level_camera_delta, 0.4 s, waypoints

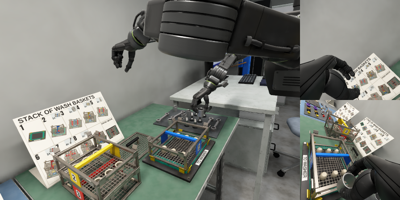R 228 335 791, -3 99 -17, -99 -4 -11, 27, tips 13 19 104, 20 59 105, 5 59 105, -8 35 47, -18 35 43. L -107 73 637, -30 93 22, 74 37 -55, 26, tips 13 -20 104, 20 -58 105, 6 -59 105, -9 -34 56, -18 -33 50. Base. Camera 502, -2 31 95, 100 8 0

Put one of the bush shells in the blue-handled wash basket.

R409517367498474496485t500514496i499493499m500493498r500500500l500500500 L500500499t500500500i500500500m499500500r500500500l500500500 B500500500
